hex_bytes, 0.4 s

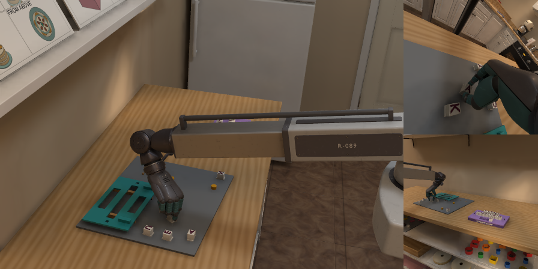R -42 922 1270, 0 100 0, 67 0 -74, 3, tips 15 31 122, 16 63 122, 7 34 83, -8 31 75, -17 31 66. Base. Camera 1753, 2 46 89, 100 -5 0

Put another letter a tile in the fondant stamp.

8048017B0800800800FFF8007F38008008008008017EC7BF8047EB7BF8077F37B8800800800
